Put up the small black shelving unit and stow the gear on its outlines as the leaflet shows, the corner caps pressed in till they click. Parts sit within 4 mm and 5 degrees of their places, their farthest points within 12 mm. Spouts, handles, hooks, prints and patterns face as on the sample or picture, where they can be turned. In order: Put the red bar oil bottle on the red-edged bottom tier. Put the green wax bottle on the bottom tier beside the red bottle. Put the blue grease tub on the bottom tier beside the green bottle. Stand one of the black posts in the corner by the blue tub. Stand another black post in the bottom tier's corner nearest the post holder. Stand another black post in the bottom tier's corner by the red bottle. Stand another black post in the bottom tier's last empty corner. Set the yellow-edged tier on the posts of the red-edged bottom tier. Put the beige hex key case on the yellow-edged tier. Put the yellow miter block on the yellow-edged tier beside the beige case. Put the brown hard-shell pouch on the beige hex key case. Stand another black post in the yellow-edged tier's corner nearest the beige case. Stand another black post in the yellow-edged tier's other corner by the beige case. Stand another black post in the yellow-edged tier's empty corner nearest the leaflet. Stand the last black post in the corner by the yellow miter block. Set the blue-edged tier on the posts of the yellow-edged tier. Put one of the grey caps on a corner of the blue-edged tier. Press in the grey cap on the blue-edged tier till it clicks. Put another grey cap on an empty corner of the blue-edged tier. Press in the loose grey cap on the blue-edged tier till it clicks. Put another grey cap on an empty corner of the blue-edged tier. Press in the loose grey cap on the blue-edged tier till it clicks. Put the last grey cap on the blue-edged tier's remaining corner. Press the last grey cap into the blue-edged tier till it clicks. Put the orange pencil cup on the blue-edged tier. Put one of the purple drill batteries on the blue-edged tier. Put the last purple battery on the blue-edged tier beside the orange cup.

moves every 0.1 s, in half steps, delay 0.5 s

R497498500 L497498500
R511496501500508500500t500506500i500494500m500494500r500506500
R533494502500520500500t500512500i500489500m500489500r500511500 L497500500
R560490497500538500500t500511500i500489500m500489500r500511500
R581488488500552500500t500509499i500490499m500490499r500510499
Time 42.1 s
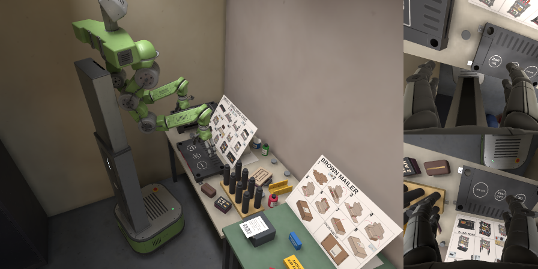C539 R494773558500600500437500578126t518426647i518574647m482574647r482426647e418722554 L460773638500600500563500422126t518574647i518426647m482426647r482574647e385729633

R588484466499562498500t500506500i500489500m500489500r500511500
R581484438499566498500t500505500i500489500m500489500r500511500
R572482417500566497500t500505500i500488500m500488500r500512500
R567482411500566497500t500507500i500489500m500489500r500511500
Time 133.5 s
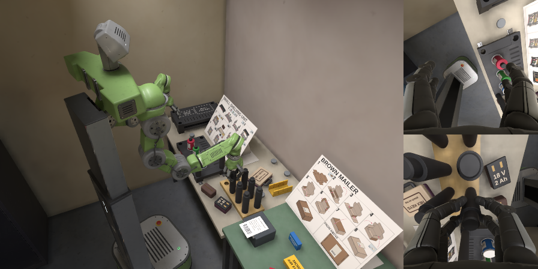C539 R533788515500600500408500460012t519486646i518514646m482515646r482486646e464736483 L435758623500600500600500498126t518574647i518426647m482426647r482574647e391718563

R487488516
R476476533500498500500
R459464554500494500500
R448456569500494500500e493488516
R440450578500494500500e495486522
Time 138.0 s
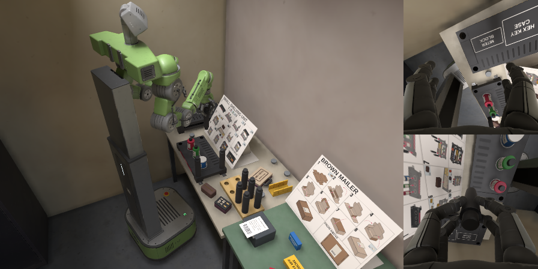C539 R498757628500600500416500446012t519486646i518514646m482515646r482486646e463719564 L442758691500600500600500498126t518574647i518426647m482426647r482574647e398718632

R476500496502502499500i502490496m502490496r502512496
R452504495502506499500i502490496m502490496r502512496
R424510493500508500500t498507497i502490496m502490496r502512495
R403516489501510502500i502490496m502490496r502511495
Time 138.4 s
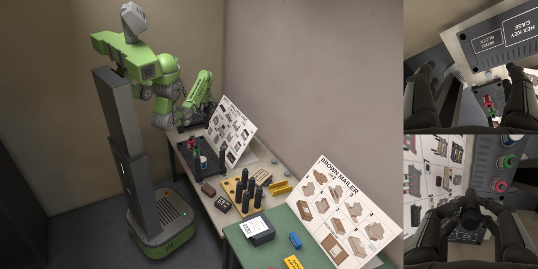C539 R497757629500600500416500446012t519486646i518514646m482515646r482486646e463719564 L441758692500600500600500498126t518574647i518426647m482426647r482574647e398718632

R393524487501510502500i502490496m502490496r502511495
R392532485501510502500t499506498i502490496m502489496r502511496
R397540482501510502500i502490496m502489496r502511496
R401550478500510503500i502490496m502489496r502511496
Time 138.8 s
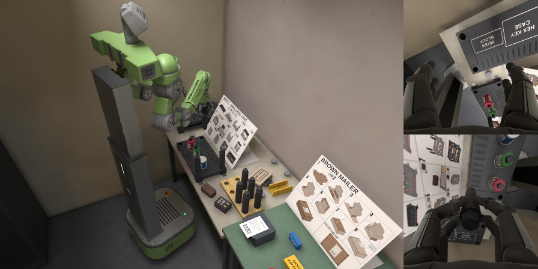C539 R493758629500600501415501447012t519486646i518514646m482515646r482486646e461720562 L442758692500600500600500498126t518574647i518426647m482426647r482574647e398718632

R410558476500508503500i502490496m502489496r502511496
R423560476500506503500i502490496m502490496r502511496
R451558481501504502500i502490496m502490496r502511496
R478550489i502490496m502490496r502511496
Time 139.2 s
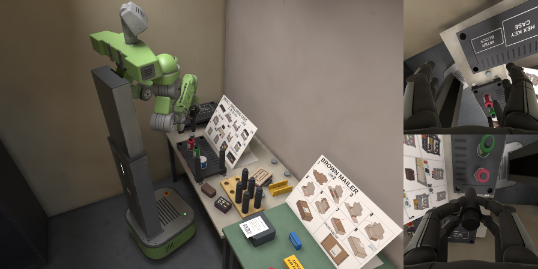C539 R472762627501600501412501453012t518486646i518514646m482515646r482486646e455722554 L441758691500600500600500498126t518574647i518426647m482426647r482574647e398718632

R495534497i502490496m502490496r502511496
R499518498500500500500i502490496m502490496r502511495
R499510498i502490496m502490496r502511495
R499504498i502490496m502490496r502511496
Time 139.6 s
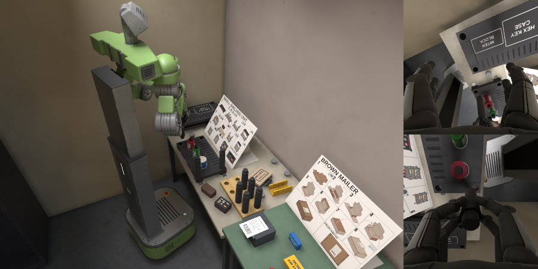C539 R454774623500600501409500459012t518486646i518514646m482515646r482486646e452726547 L441758692500600500600500498126t518574647i518426647m482426647r482574647e398718632

Ri502490496m502490496r502511496
Ri502490496m502490496r502511496
Ri502490496m502490496r502511496
Ri502490496m502490496r502511496
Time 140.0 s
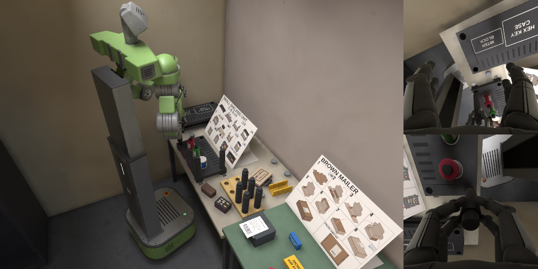C539 R451781622500600501409500460012t518486646i518514646m482515646r482486646e452729545 L441758691500600500600500498126t518574647i518426647m482426647r482574647e398718632

R499500498t499507497i502490496m502490496r502511496
R499506498i502490496m502490496r502511496
R497512500497500500500i502490496m502490496r502511496
R499516498i502490496m502490496r502511496
R499516498499500498500i502490496m502490496r502511496
R499516498i502490496m502490496r502511496
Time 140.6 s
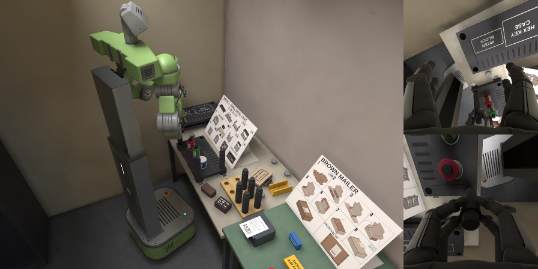C539 R451782622500600501409500460012t518486646i518514646m482515646r482486646e452729545 L441758691500600500600500498126t518574647i518426647m482426647r482574647e398718632

R499516498i502490496m502490496r502511496
R499516496i502490497m502490497r502511496
R499514493i502491497m502490497r502511496
Ri502491497m502490497r502511496
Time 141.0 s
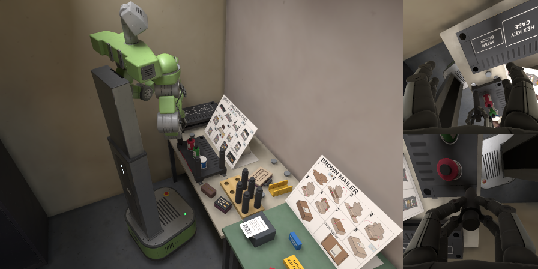C539 R451784622500600500409500460012t518486646i518514646m482515646r482486646e452730545 L441758691500600500600500498126t518574647i518426647m482426647r482574647e398718632

Ri502491496m502490496r502511496
Rt499504499i501493498m502493498r501508498e500482500
R501506494t500501500i500498500m500498500r500502500e500482497 Le500502500
R501504494t500499500i500501500m500501500r500499500
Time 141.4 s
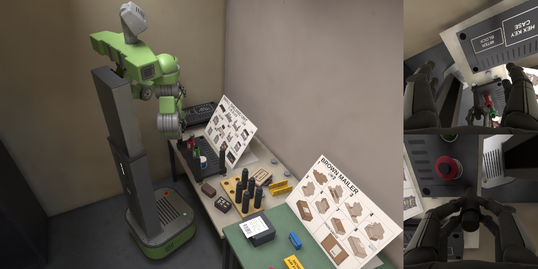C539 R451786623501600500409501460011t519486645i518514645m482515645r482486645e452730546 L441758691500600500600500498126t518574647i518426647m482426647r482574647e398718632

R501504494t500499500i500501500m500501500r500499500
Rt500498500i500502500m500502500r500498500
Rt500498500i500502500m500502500r500498500
R500506497t499493500i500507500m500506500r500494500
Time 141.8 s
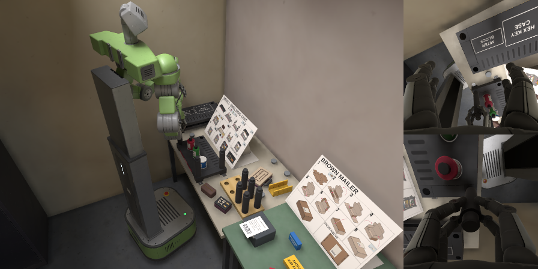C539 R451786622501600500409501460011t519487645i518514645m482515645r482486645e452730545 L441758691500600500600500498126t518574647i518426647m482426647r482574647e398718632

R499520498t499487500i500512500m500512500r500488500
R497536500t500490500i500510500r500489500
R498548501i500506501m500505501r500494501
R498552501501500502500t500499501
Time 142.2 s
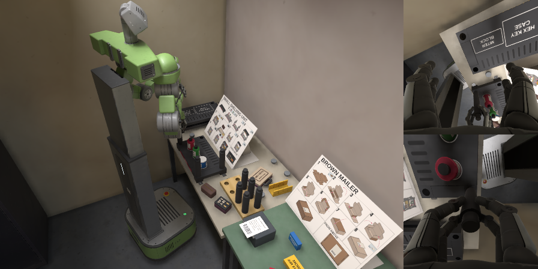C539 R451786622501600500409500460016t519484646i518516646m482517646r482483646e452728545 L441758692500600500600500498126t518574647i518426647m482426647r482574647e398718632

R500542500
R500532497r500501500
R501526494
R498532488
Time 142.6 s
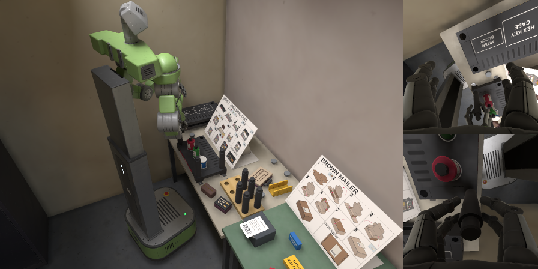C539 R451790622501600500409500460037t518473646i518526646m482527646r482473646e452729545 L441758691500600500600500498126t518574647i518426647m482426647r482574647e398718632

R499542486
R500548484
R501538486
R501528486
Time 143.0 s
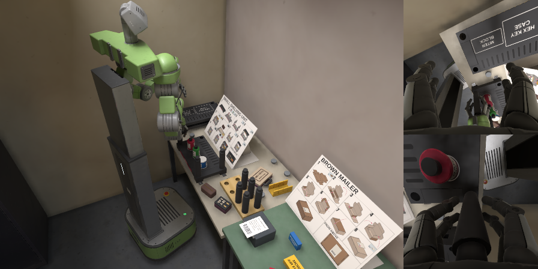C539 R451799623500600500409500460040t518472647i518528647m482528647r482472647e452731546 L441758692500600500600500498126t518574647i518426647m482426647r482574647e398718632

R501514489
R499498493
R501480494
R500466497
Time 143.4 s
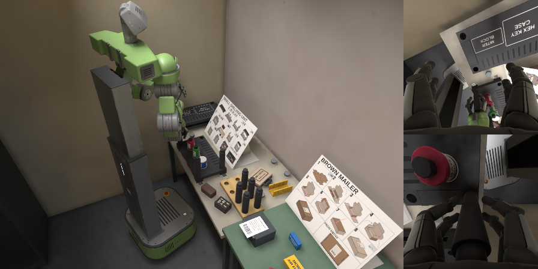C539 R450802623500600501409501460040t518472647i518528647m482528647r482472647e452732545 L441758691500600500600500498126t518574647i518426647m482426647r482574647e398718632

R499466498
R497478497
hold
hold
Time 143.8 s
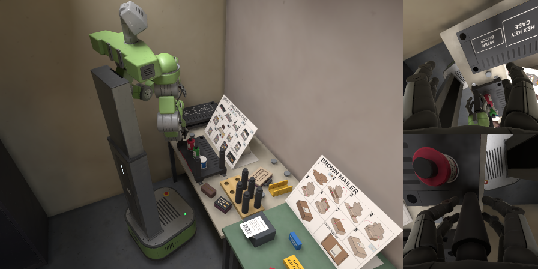C539 R451802622500600500409500460040t518472647i518528647m482528647r482472647e452732545 L441758691500600500600500498126t518574647i518426647m482426647r482574647e398719632

hold
hold
hold
hold
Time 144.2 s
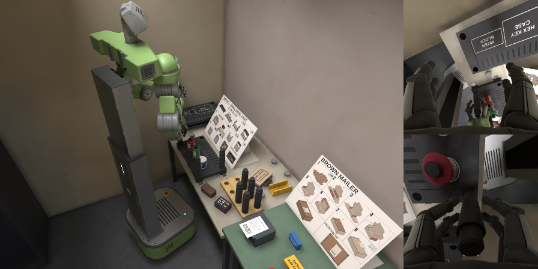C539 R451796622500600500409500460040t518472647i518528647m482528647r482472647e452731545 L441758691500600500600500498126t518574647i518426647m482426647r482574647e398718632

R499500498
hold
hold
R500496500e500510500
R502478499
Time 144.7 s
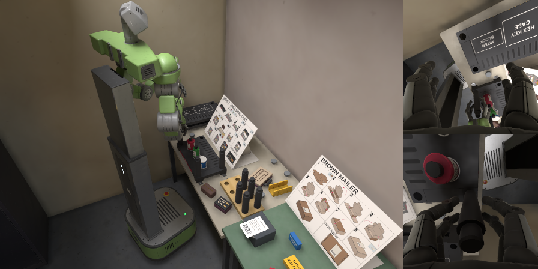C539 R451796622500600500409500460040t518472647i518528647m482528647r482472647e452731545 L441758692500600500600500498126t518574647i518426647m482426647r482574647e398718632

R500454497
R500422497
R502402496
R521394493498502501500
R541400490498504501500t500502500i500498500m500498500r500502500
R571426483500508500500t500505499i500495499m500494499r500506499
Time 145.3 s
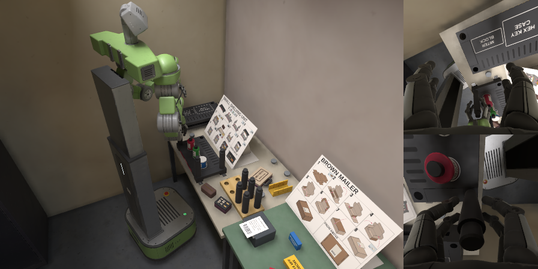C539 R451795622500600500409500460040t518472647i518528647m482528647r482472647e452732545 L441759691500600500600500498126t518574647i518426647m482426647r482574647e398719632

R595454476499510498500t500501500i500498500m500499500r500501500
R608478473497510500500
R612492472499510498500
R614500471499510498500
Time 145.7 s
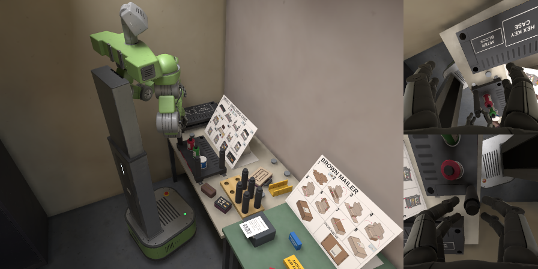C539 R452776621500600501408500460040t518472647i518528647m482528647r482472647e452725545 L441758691500600500600500498126t518574647i518426647m482426647r482574647e398719632

R614500471499510498500
R612500472499512498500
R614500471500512497500
R614502471500510497500
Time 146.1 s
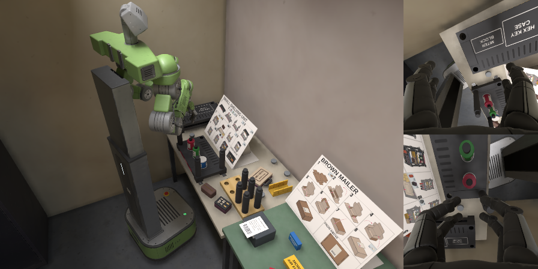C539 R467766618499600501406500465035t518475647i518525646m482525646r482475646e452721545 L441758691500600500600500498126t518574647i518426647m482426647r482574647e398719632

R612500469500510497500
R609500462499512498500
R604500450499512498500
R593500434500512497500
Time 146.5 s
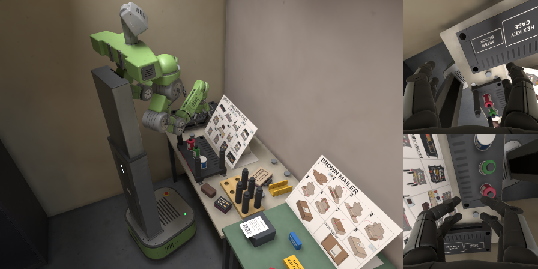C539 R493765612499600500404499473036t518474647i518526647m482526647r482474647e455721548 L441758691500600500600500498126t518574647i518426647m482426647r482574647e398719632

R583498418500512497500e529512494
R566500404500512497500
R552500397499512498500
R539500390499512498500
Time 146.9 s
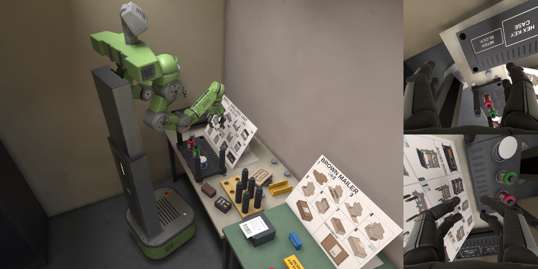C539 R516765606499600500402499480036t518474647i518526647m482526647r482474647e463722554 L441758691500600500600500498126t518574647i518426647m482426647r482574647e398719632

R532500388499512498500
R529500388499512498500
R529500388497510500500e506498479
R528500386497510500500e510496481
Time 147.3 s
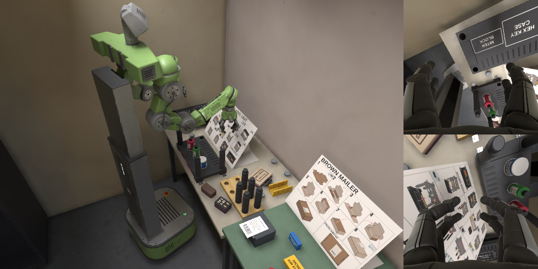C539 R533765590499600501401499488036t518474647i518526647m482526647r482474647e469723553 L441758691500600500600500498126t518574647i518426647m482426647r482574647e398719632

R528500386499510498500
R529500388499512498500
R529500388499512498500
R529504391497510500500
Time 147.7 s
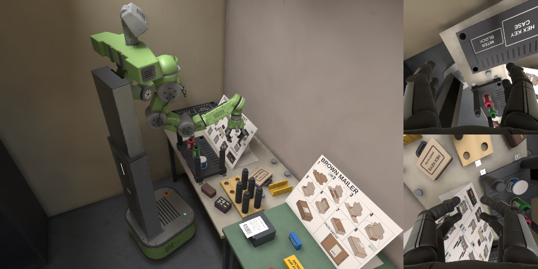C539 R540765567499600501400499497036t518474647i518526647m482526647r482474647e469724548 L441758691500600500600500498126t518574647i518426647m482426647r482574647e398719632

R527512397497508500500
R518528428499506498500
R507540461499504498500
R501536486
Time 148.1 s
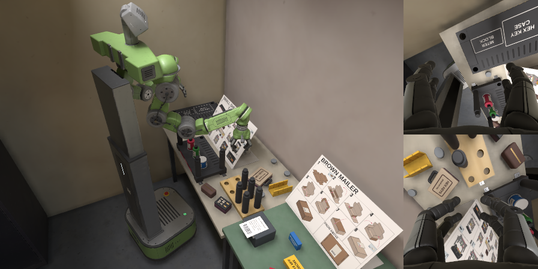C539 R546766544500600501400500504036t518474647i518526647m482526647r482474647e472724543 L442758691500600500600500498126t518574647i518426647m482426647r482574647e398719632

R499524498
R498510501
hold
hold
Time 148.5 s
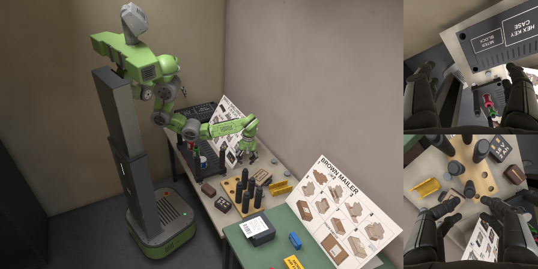C539 R551768525499600501401499510036t518474647i518526647m482526647r482474647e478725538 L442758691500600500600500498126t518574647i518426647m482426647r482574647e398719632

hold
hold
R498498501
R497498503
